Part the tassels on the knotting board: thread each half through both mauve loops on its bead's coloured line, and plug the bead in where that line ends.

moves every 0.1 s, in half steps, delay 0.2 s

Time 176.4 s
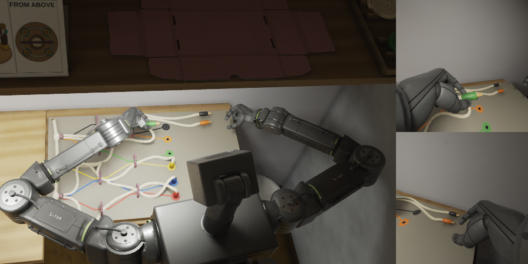C555 R573826483444582490483500599013t513521604i513557605m505536562r492534556l482533550e663779420 L502799460568571518527499404005t513474604i513449605m505463556r491465549l482466545e426786377

L459362474505506480500m500499498
L440374472506502481500l500500499
L420386470505496482500
L400404470506488485500e483476433
L384422468504482489500e482480423
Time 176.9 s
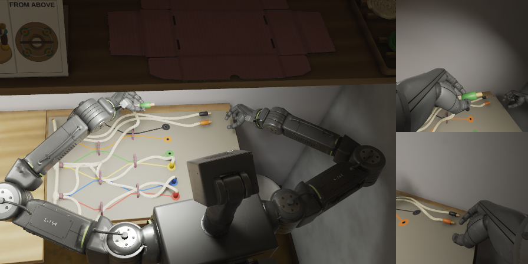C555 R573826483443582490483500599013t513521604i513557605m505536562r492534556l482533550e663779420 L495774456577561518523500403005t513474604i513449605m505462553r491464548l482465543e423779370

L373440469504476493500e485482418
L366456469503472495500t500493498i501506498
L360468471502470497500t500494498i501505498m500500501l501500501
L359478472499468497500t500496499i501504499r500500501
L358490474497464501500t500495498i501506498m500501502r500501501
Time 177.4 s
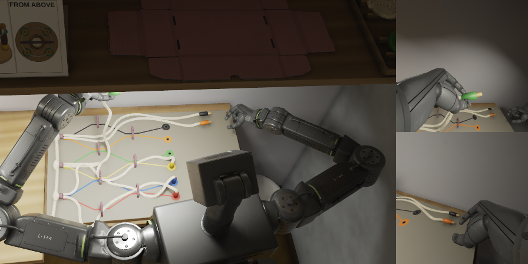C555 R572826482444582490483500599013t513521604i513557605m505536562r492534556l482533550e663779420 L471760451578555531537500407005t513474604i513449605m505462553r491464548l482465543e420776353

L359500477496462502500t500493498i501507498
L360512480495458504500t500492498i501508498m500501500
L362520483494458506500t500491498i501509498m500499499r500499499
L363530486492456509500t501490498i502510497l500500499
L365540490490454510500m500499499
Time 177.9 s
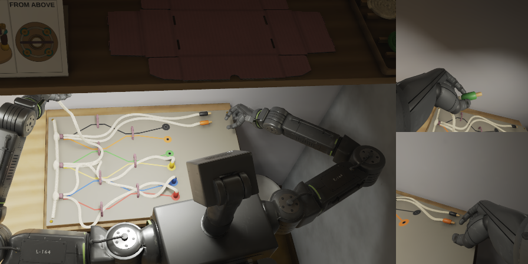C555 R572826482444582490483500599013t513521604i513557605m505536562r492534556l482533550e662779420 L442759447567556548559499419005t513473604i513449605m505463555r492465549l482465544e420775341

L369550492487452511500t501490497i502511496m500500499r500500499
L373558492487454511500t501489497
L378568492486456513500
L383578491486458513500
L389588492484462512500
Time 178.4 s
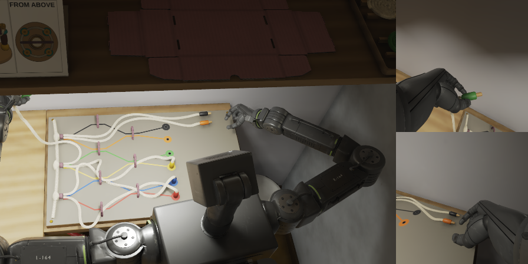C555 R572826482444582490483500599013t513521604i513557605m505536562r492534556l482533550e662779421 L411770445544565562583498444005t513473605i514450605m505462553r492464547l482465543e421776337

L399598491482466511500
L408606491482472511500
L418616490482476511500
R488496493 L432624491481482510500
R465494485 L448632494482488508500
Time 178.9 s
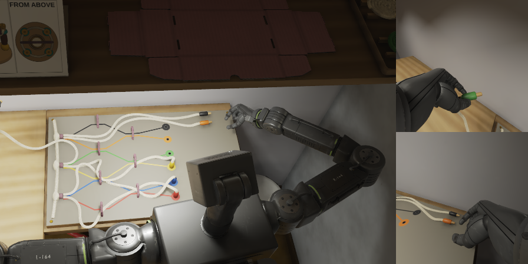C555 R572826482444582490483500599013t513521604i513557605m505536562r492534556l482533550e662779421 L391787443526573563593499462004t513473605i514450605m505462553r492464547l482465543e421777336

R433490473 L476634498484498507500
R406486463 L510634503487510506500
R389484457 L546624508493522505500
R381482455e432500579 L576604511496534502500
R378486456e418504582 L595582515499542502500t501492498i500507498
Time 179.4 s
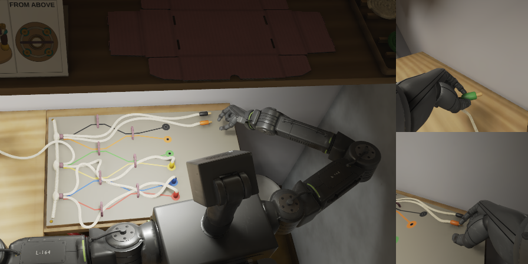C555 R561824478444582490483500599013t513521604i513557605m505536562r492534556l482533550e657780428 L384814442521581555594500465004t513473605i514450605m505462553r492464547l482465543e421781338

R377488457e406500584 L602560515500548500500t502491497i500508497
R375494461 L601542516500550500500t502490497i501509497e497506510
R376500464 L599530515500550500500t501489497i501510497
R374504467 L596518518500552500500
R373510471 L596512518500552500500i502511497
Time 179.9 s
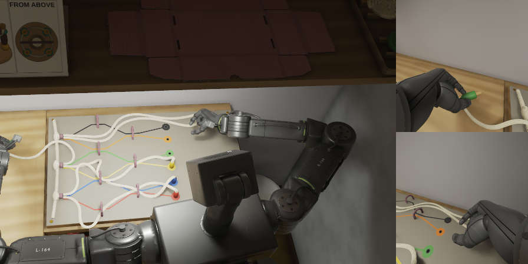C555 R536822470444582490483500599013t513521604i513557605m505536562r492534556l482533550e638780445 L403830446535582545579500439004t514473604i513449605m505462553r492464547l482465543e421782338

R372512473 L596506518501552498500
R373514476e364518540 L594504517501552498500
R373516476e366518529 L596506518501550498500
R375520477e363518518 L597508519500550500500
R383524479e373522508 L596510518500548500500
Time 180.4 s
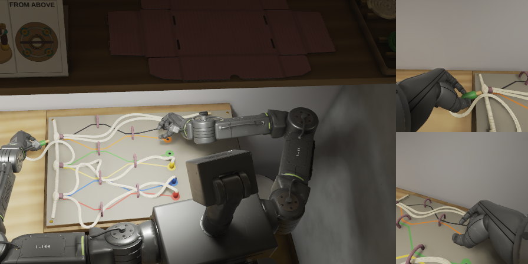C555 R507825464444582490483500599013t513521604i513557605m505536562r492534556l482533550e611784455 L424833449550582529550500413004t514473605i513449606m505462553r492464547l482465543e420785343

R394530481e387524500 L590512517500542500500t499493498i501508498
R406534483e400526494 L583516513500536500500t499494498i501507498
R414538485e407526489 L578522512500528500500t499496499i500505498m500500502r500500501l500500501
R422540488 L572528511500520500500m500500503r500501502l500500502
R431538488 L566530510500514500500l500501502
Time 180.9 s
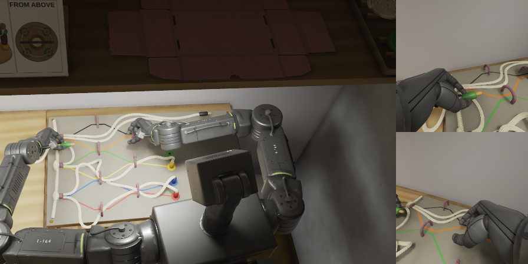C555 R485831460444582490483501599013t513521604i513557605m505536562r492534556l482533550e588789455 L442836453556582513523500403005t514473605i513449606m505462553r492464547l482465543e421789350

R449530492 L552524506500510500500r500501502
R472518496 L533514503
hold
hold
hold
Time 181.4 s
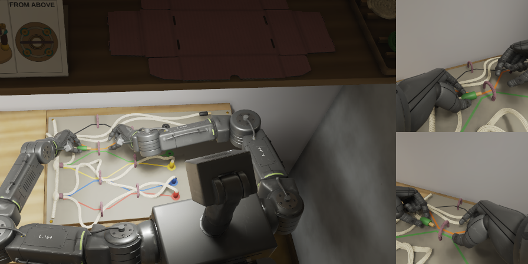C555 R475836459444582490483500599013t513521604i513557605m505536562r492534556l482533550e578793452 L451841454556582509516500401005t513474605i513449605m505462556r492465550l482466545e421792354

hold
hold
Lm500501501l501500501
L503498499
R506498501 L504498500
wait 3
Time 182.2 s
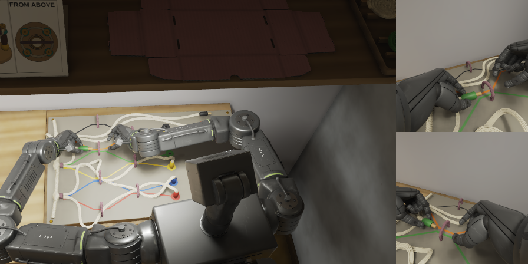C555 R475837459444582490483500599013t513521604i513557605m505536562r492534556l482533550e578793452 L451841454557582509516500401005t513474605i513449605m505463557r492465550l482466546e421792354

hold
R495506497500504500500 L518498501501494503500
R487512495 L533498503500488504500
R479516493502506501500 L546498503500484507500e499488513
R475516491502506501500 L552496506500482509500e500492516
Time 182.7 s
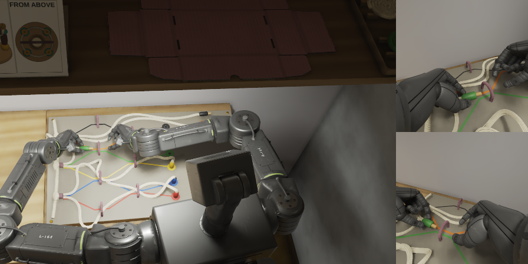C555 R474838459444582491485500599013t513521604i513557605m505536562r492534556l482533550e577793452 L453841455555583511519500402005t513474605i513449605m505463557r492465550l482466546e421792354

R477516492502508501500 L552496506500482509500
R479516493 L548498504499484506500
R487512495500506500500 L535498504500488504500
R493506496
hold
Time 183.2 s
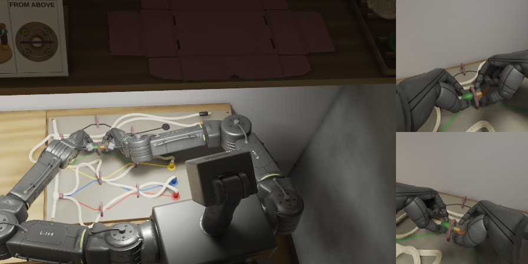C555 R469841458443582494489500599013t513521604i513557605m505536562r492534556l482533550e572796449 L462841456549585516531500405005t513474605i513449605m505463557r492465550l482466546e422791357

Rt500502500i500497500
Rt501504500i500494500
hold
Rt501505500i501494500
Ri501494500
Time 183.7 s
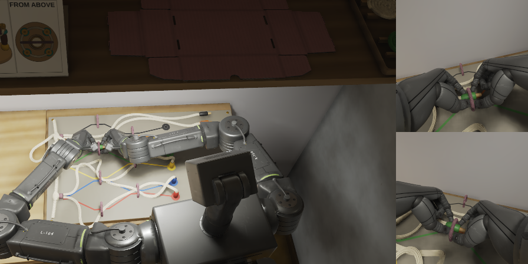C555 R469841457443582494490500599008t511523604i513552606m505537562r492534556l482533550e571796449 L463841457549586517531501405005t512474605i513449605m505463557r492465550l482466546e422792357

Rt501504500i500498499
Rt501502500i501496499
Rt501505498i501492497m500500498r500500498l501500499
Rm500500497l501500498
Rt501506499i501492498r500500497
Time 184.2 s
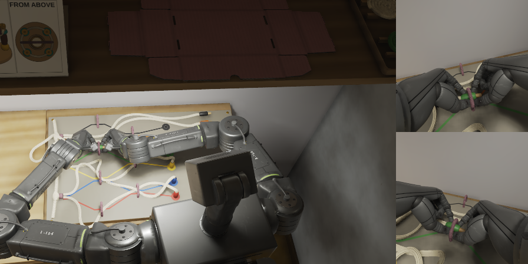C555 R469841458443582494490500599005t512525604i513550606m505537561r492534555l482533549e571796449 L463841457549586517531501405005t512474605i513449605m505463557r492465550l482466546e422792357

Rt501507499m500500497l500500498
Rr500500498l500500498 Lt503495499i501504499m500500501
Rm500500497r500500498
hold
hold
Rt500503499i500496499
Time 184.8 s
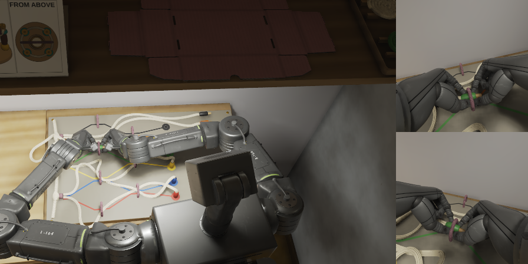C555 R469841458443582494490500599005t512526605i513550606m505537557r492534551l482533546e571796449 L462841456549586517531501405005t512474605i513449605m505464557r492465550l482466546e422792357

Rt500499500i500499500m500500501r500500501
Ri500501500
Rt500498500i500502500
Rt500498500
Rt501496500i500503500
Rt501493500i500506499m500500502r500500501l500500501
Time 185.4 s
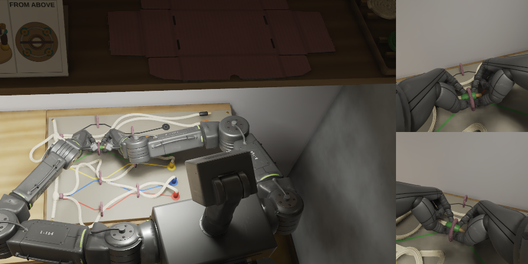C555 R469841458443582494490500599007t512524604i513552606m505537557r492534552l482533546e571796449 L462841457549586517531501405005t512473605i513449606m505464557r492465550l482466546e422792357

Rt501493500m500499503r500500502
Rt501493500i499503499m500499503l500499502
Rt501497500m500500502r500500502l500499502 Lt503494498i500506498m500500499
R503498499m500500502
Rt500501500l500500501 Lt503494498
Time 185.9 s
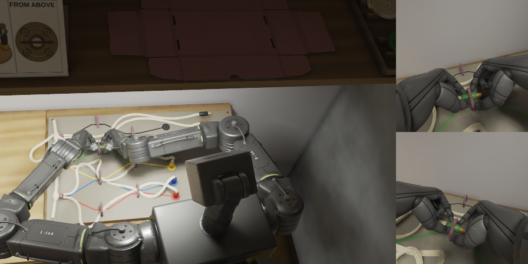C555 R469841457443582494490500599017t512517604i512557605m505536561r492533554l482532548e571796449 L462841457549586517531501405004t512473605i513449606m505464557r492465550l482466546e422792357

Rt500502500r500500501 Ll500500499
Rt500503500l500501501
hold
hold
R503498499499498502500t501502500 L504500498501506489500
Rt501501501 L501502498506512478500
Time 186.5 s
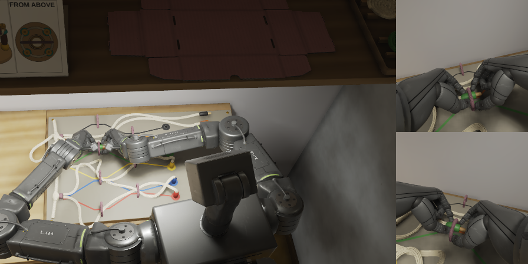C555 R469841458443582494490500599015t512519604i512558605m505536562r492533555l482533550e571796449 L462841457549586517531501405004t513473604i513449605m506463557r492465550l482466545e422792357

Rt501501501 L500502500506516469500
L497502501507514467500
R503498499 L498500499507510476500
L500498500
hold
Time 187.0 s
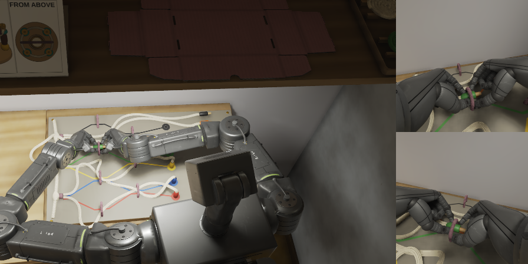C555 R469841458443582493489500599014t512520605i512558605m505536562r492533555l482533550e571797449 L463841456563576514523499403004t513472604i513448605m506463557r492465550l482466545e422793356

Rt501506499i500498500
Rt501508499i501496500
Rt501503499
Rt501500500i500496501
Ri500496500
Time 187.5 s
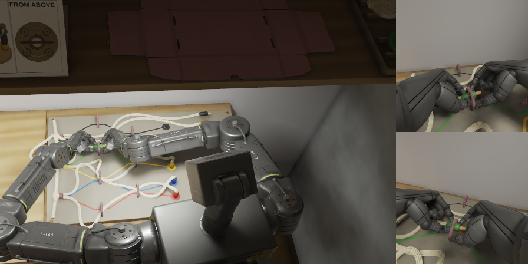C555 R469841458443582493489500599009t512524605i513555605m505536562r492533555l482533550e571796449 L462841457566573515522500402004t514472604i513448605m506463557r492465550l482466545e422793356

Ri500495500
Ri501494500
Rt500501500i500497500
Rt501505499i501495498m500500499r500501499
Rt501506498i501495497m500500498r500500498l501500498
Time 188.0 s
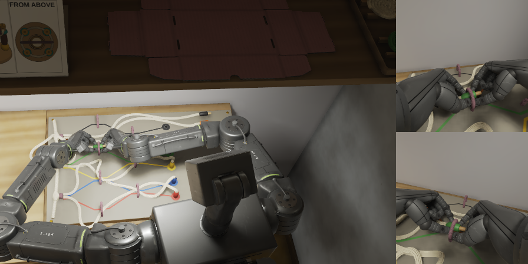C555 R469841458443582493489500599007t512524605i513550606m505536562r492533555l482533550e571796449 L462841457566573515522500402004t514473604i513449605m506463557r492465550l482466545e422793356

Rt500506499i501495498m500500497r500500497 Lt500495499i501507498m500499499r500499499
hold
Rt500504500m500500498l500500498
Ri501494499m500500498r499501499
Rt501504499l500501499
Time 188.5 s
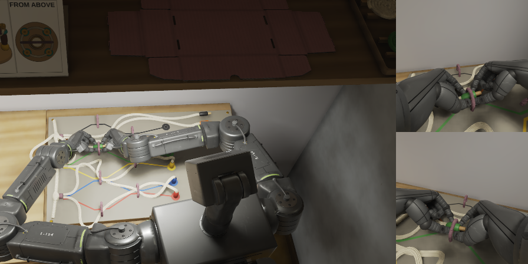C555 R469841458443582493489500599004t512526604i513550605m506536559r492534553l483533548e571797449 L462841457566573515521500402005t514473604i513449605m506463556r492465549l482466545e422793356

hold
hold
Rt500502499i500498499
Rt500500501i500501500l500499500
Rt500499500
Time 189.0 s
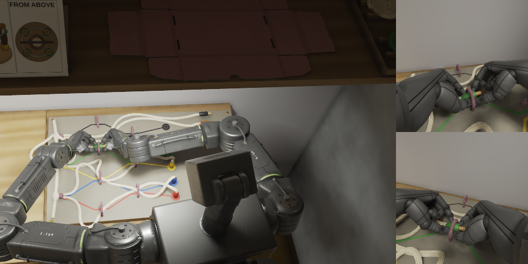C555 R469841458443582493489500599004t512526604i513549606m506536558r491534552l482534546e571797449 L462841457566573515522500402005t513473604i513449605m506463556r492464549l482466545e422793356

Rt500498500i500502500
Rt500498500i500502500
Rt500497500i499503500
Rt500495500i499506500m500500502r500500501l500500501
Rt501495500r500500502
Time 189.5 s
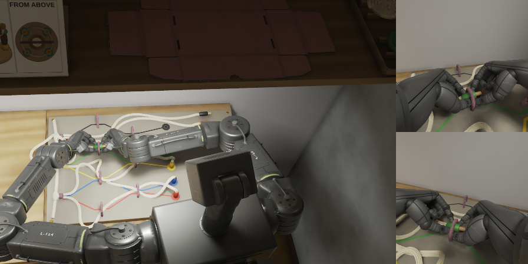C555 R469841458443582493489500599007t512524605i513552606m506536558r491534552l482533546e571797449 L462841457566573515522500402005t513473604i513449605m506463556r492464549l482466545e422793356

Rt501495500m500501503l500500502
Rm500500502r500500502
Rm500500502
Rl501500501
Rt501500500m500500501r500500501l501500501
R503496499
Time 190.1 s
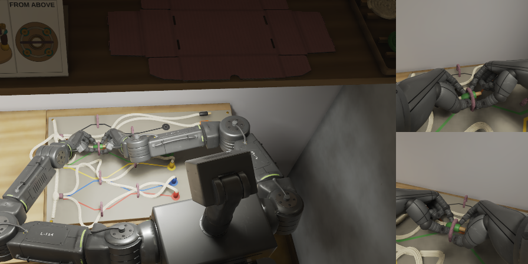C555 R469841458443582493489500599015t512519604i512558606m506536562r491534555l482533549e571797449 L462841457566573515522500402005t513473604i513449605m506463556r492464549l482466545e422793356

Rt501501500l500500501
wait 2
R502500497t501501500 L506496497497496514500
Rt500503500i500495500 L506494497495492525500
Rt500501500i500493500 L506492497496492523500
Ri501493500
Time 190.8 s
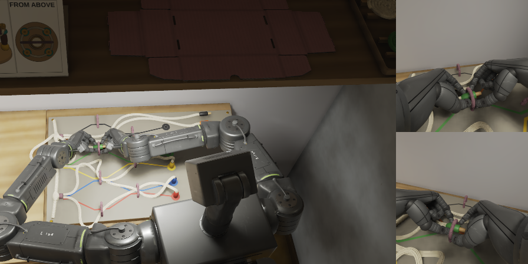C555 R469841458443582493489500599014t512519604i512557606m506536562r491534555l482533550e571796449 L463841456562577514523500403004t513473604i513449605m506463556r492464549l482466545e422792356

Ri501493500 L503496499499498506500
Ri501493500
Rt500502500i500496499
Rt501507499i501493497m500500499r500500499l501500499
Rm500500497r500500497l501500498 Lt502495499i501504499
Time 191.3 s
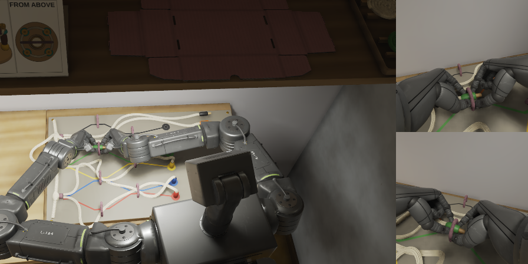C555 R469841458443582493489500599009t512520604i513548606m506536562r491534555l482533550e571797449 L462841456557581515525500403005t512474604i513449605m506463556r492464549l482466545e422791357

Rt501508499i501492498 Lm500501501r500501501l500500501
Rt501504499i501494498m500500497l500500498
Rr500500498l500500498
Ri501494498m500500498
Rt501504499l500501499
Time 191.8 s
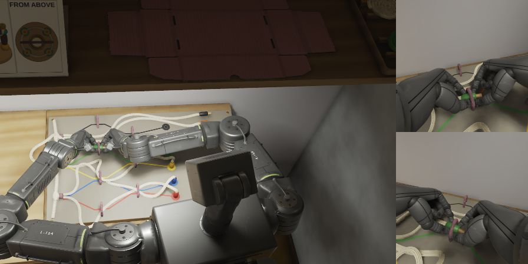C555 R469841458443582493489500599006t512523604i513547605m506537558r491534552l482533547e571797449 L462841456557581515525500403005t512474604i514449605m506463556r492465550l482466546e422791357

hold
hold
Rt501502500i501497499
Rt500499500i500500499l500499500
Ri500501500
Rt500498500i500501500
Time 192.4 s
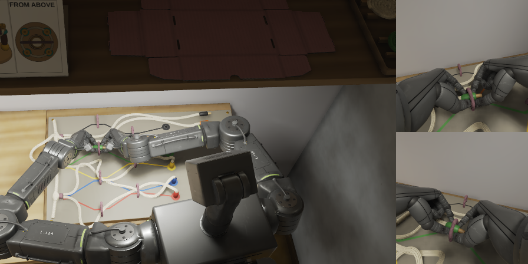C555 R469841458443582493489500599007t512523604i514548606m506536557r491534551l482534546e571797449 L462841456557581515525500403005t512474604i514449605m506464556r492465550l482466546e422791357

Rt500497500i499502500
Rt500496500i499502500
Ri499504500
hold
Rt501501500
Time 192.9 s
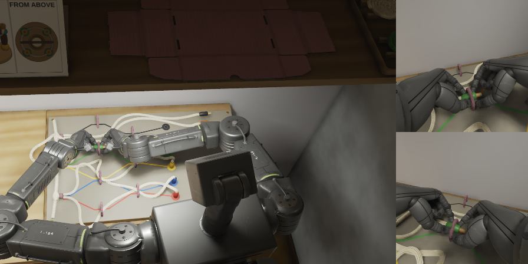C555 R469841457443582493489500599013t511519604i513553606m506536557r491534551l482533546e571797449 L462841456557581515525500403005t513474604i514449605m506464557r492465550l482466546e422791357

Rt501503500i500504499m500500502r500500502l501500501
Rm500499503
Ri500503500
Rm500500502r500500502l500500501
Rl500500501
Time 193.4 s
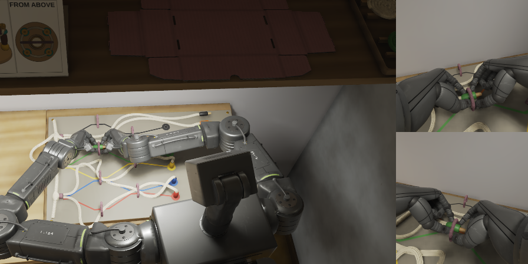C555 R469841457443582493489500599013t512521604i513558605m506536560r492534554l482533548e571797449 L462841457557581515525500403005t513474604i514449605m506464557r492465550l482466546e422791357

Rl500500501
Rl500500501
hold
Rt501502501
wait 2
L505502499503504486500
R500498500503502499500t501506500i500496500m499501502r500500501l501500501 L504504500505506475500
Rt501508499i500494500 L502504501505506475500
Rt501509499i500494500
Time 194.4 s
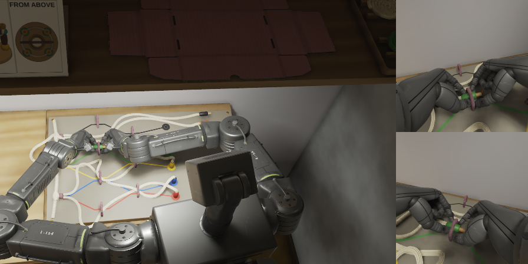C555 R469841457443582493489500599013t512521605i513558606m506536561r492534554l482533549e571797449 L463841456559579515524500403004t512473604i513449605m506464557r492465550l482466546e422792357

R501498498500500500500t502508499i501494500 Lt503495499i500506499
Rt501501500i501493500 Lt502494498
Rt501503499i500496499 L505498499501500498500
Rt501507497i501493497m500500498r500500498l500500499 Li501505498m500499499r500499499l500500499
Rt501508498i501495498m500500497l500500498
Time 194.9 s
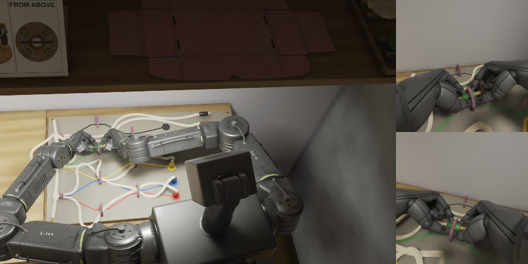C555 R469841458443582494489499599005t512527605i513551607m505537562r492534555l482533550e571796449 L462841457566573515522500402004t513473604i513450606m506464557r492465550l482466546e422793356

Rt501506498i501496498r500500497
Rt501505499m500500497l500500498
Rr500500498
Rl500501499
hold
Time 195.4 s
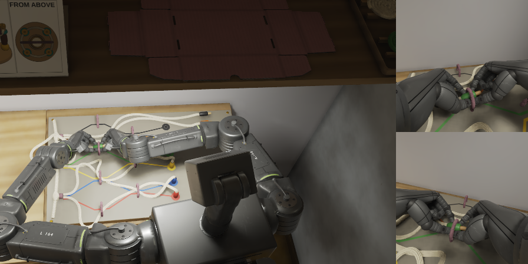C555 R469841457443582494489500599004t512528604i513551605m505537559r492534552l482533547e571796449 L462841457567573515522500402005t513473604i513449605m506463556r492465550l482466545e422793356

hold
R503498499t500503499i500498499
Rt500500499i500501500l500499500
Rt500499500
Rt500498500i500502500
Rt500498500i500503500
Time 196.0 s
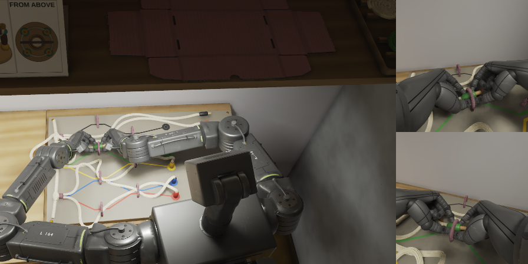C555 R469841457443582494489500599005t512526604i513552605m505537558r492534551l482533546e571796449 L462841457567573515522500402005t513473604i513449605m506462556r492465550l482466545e422793356

Rt501497500i500504500
Rt501496500i500505500
Rt501495500i500506500
Ri500505501
Rt501496501i500500501
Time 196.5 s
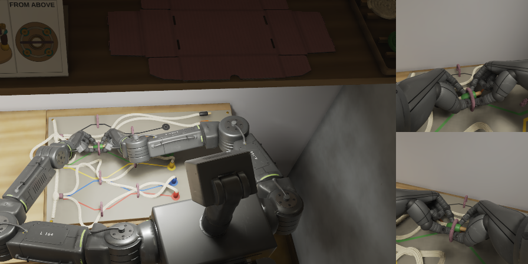C555 R469841458443582494489500599010t512524604i513557605m505537558r492534551l482533546e571796449 L462841457567573515522500402005t513473604i513449605m506462556r492465550l482466545e422793356

Rt501496501i500498500
Rt501495501
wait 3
Rt502495501
Rt502494501
hold
hold
R502496497t502494502
R502494497499498502500t502498501i499499500m500499505r500500504l501500504
Rt501503500i499497500
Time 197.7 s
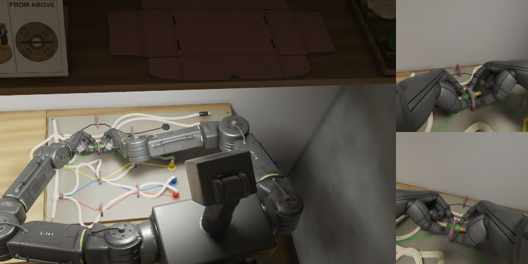C555 R469841458443582494489499599011t511523604i513557605m505537558r492534552l482533547e571796449 L462841457567573515522500402005t513473604i513449605m506462556r492465550l482466545e422793356

Rt501505500
Rt502505500i500496500
Rt501504500i500496500
Rt501499500i501495500
Rt501499500i501494500
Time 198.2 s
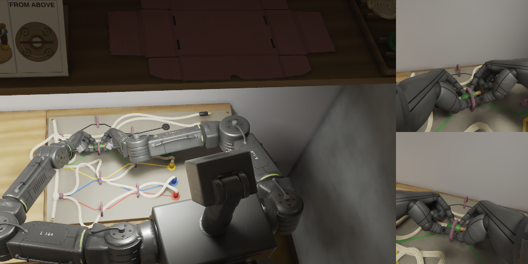C555 R469841458443582493488500599006t512527605i513554606m505536563r492534555l482533550e571796449 L462841457567573515522500402004t513473604i513449605m506463556r492465550l482466545e422793356

Ri501493500
Rt501503499i500497499
Rt501508498i501494497m500500498r500500499l500500498
Rm500500497r500500497
Rt501506499i501496499l500500498
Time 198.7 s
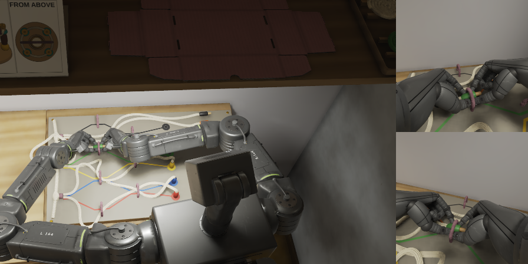C555 R469841458443582493489500599005t512526604i513551606m505536563r492534555l482533550e571796449 L462841457567573515522500402005t513473604i513449605m506462556r492465550l482466545e422793356

Rt501504499m500500497l500500498
Rr500500498
Rm500500498l500501499
hold
hold
L503498499
